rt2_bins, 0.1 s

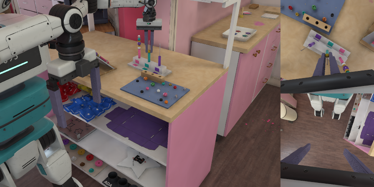R 371 37 235, 0 0 -100, 0 100 0, 128. L 149 767 114, 0 0 -100, -88 -47 0, 14. Base. Camera 853 -380 665, -47 71 -52, 84 55 -1

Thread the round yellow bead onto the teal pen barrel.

0 128 128 128 128 128 128 0 128 128 128 128 128 128 207 128 128 128
